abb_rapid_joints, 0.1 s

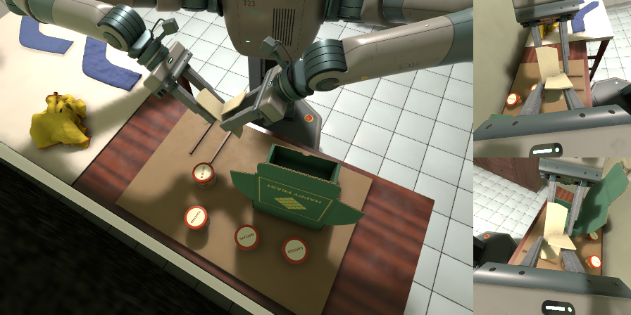R joints 118 55 -99 132 -67 45 -15, 468 -78 195, 15 69 -71, 99 -7 14, 47. L joints 125 36 -111 123 126 -31 153, 485 -35 196, 4 -72 -70, -99 8 -14, 47. Torso joints 529. Camera 864 107 746, -44 -17 -88, -22 97 -7
T_ROB_R: MoveAbsJ [118.1,55.4,-99.0,131.9,-66.6,45.3,-14.8], vmax, fine, tool0;
T_ROB_R: g_MoveTo 46.9;
T_ROB_L: MoveAbsJ [125.0,36.2,-111.2,122.6,126.0,-31.5,152.7], vmax, fine, tool0;
T_ROB_L: g_MoveTo 46.9;
Set_torso [528.9];

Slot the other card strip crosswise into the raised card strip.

T_ROB_R: MoveAbsJ [117.7,55.0,-98.8,130.2,-66.2,45.7,-15.9], vmax, fine, tool0;
T_ROB_R: g_MoveTo 41.0;
T_ROB_L: MoveAbsJ [126.6,36.1,-112.6,124.4,126.3,-29.9,153.2], vmax, fine, tool0;
T_ROB_L: g_MoveTo 41.0;
